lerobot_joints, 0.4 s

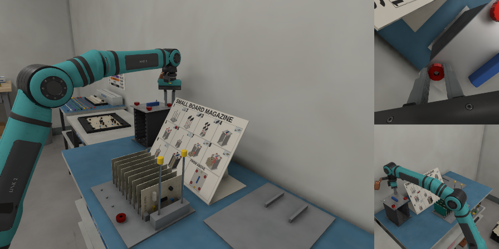R joints -3 21 64 0 94 -47, 864 42 217, 0 0 -100, -76 65 0, 24. Base. Camera 120 -718 463, 72 61 -32, 66 -75 4
{"j1.pos": -3.0, "j2.pos": 21.2, "j3.pos": 64.4, "j4.pos": -0.1, "j5.pos": 94.3, "j6.pos": -46.7, "grip.pos": 22, "forward.pos": 0.0, "left.pos": 0.0, "turn_left.pos": 0.0}

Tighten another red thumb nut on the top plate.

{"j1.pos": -3.0, "j2.pos": 21.1, "j3.pos": 64.5, "j4.pos": -0.1, "j5.pos": 94.3, "j6.pos": -34.4, "grip.pos": 31, "forward.pos": -0.1, "left.pos": 0.0, "turn_left.pos": 0.0}
